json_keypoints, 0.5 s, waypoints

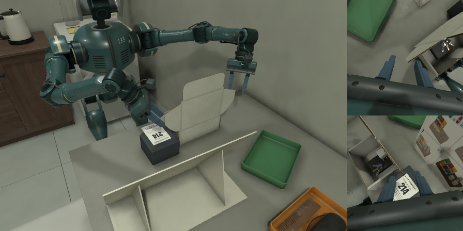R 626 15 177, 26 59 -76, 92 -40 0, 44. L 619 370 186, 22 -26 -94, -75 -67 0, 44. Base. Camera 1197 -251 681, -69 38 -62, 49 87 0
{"right": {"points": [595.1, -56.6, 268.0, 597.0, 27.5, 176.6, 655.6, 1.7, 176.6]}, "left": {"points": [591.9, 400.7, 298.9, 594.8, 348.7, 186.1, 642.8, 391.5, 185.9]}, "base": [0.0, 0.0, 0.000]}

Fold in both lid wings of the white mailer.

{"right": {"points": [576.7, -32.7, 246.3, 598.7, 42.5, 154.8, 617.1, 34.4, 154.8]}, "left": {"points": [567.2, 374.3, 279.1, 586.2, 336.1, 166.4, 601.4, 349.6, 166.2]}, "base": [0.1, 0.3, 0.000]}
